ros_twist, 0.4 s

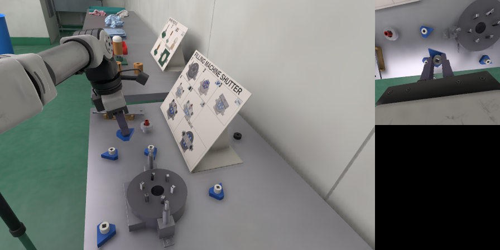R 605 124 152, 19 6 -98, 34 -94 1, 19. Base. Camera 720 -371 503, 10 82 -56, 99 -6 8

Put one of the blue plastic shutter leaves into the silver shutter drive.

twist: {linear: {x: 0.065, y: -0.140, z: 0.032}, angular: {x: 0.00, y: -0.05, z: -0.67}}
gripper: {position: 0.000}
cmd_vel: {linear: {x: 0.000, y: 0.000}, angular: {z: 0.000}}
